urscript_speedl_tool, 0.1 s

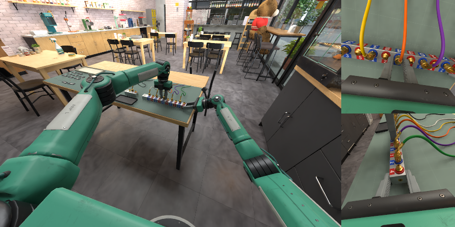R 101 454 625, -85 38 35, 38 0 92, 35. L -48 424 687, 0 100 -1, 92 0 -39, 24. Camera 475, 0 64 77, 100 0 0

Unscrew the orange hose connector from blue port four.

speedl(in_tool([0.000, 0.000, 0.000, 0.00, 0.00, 0.00]), a=5) # right
rq_move(198) # right
speedl(in_tool([0.010, 0.001, 0.006, 0.00, 0.00, 0.00]), a=5) # left
rq_move(200) # left
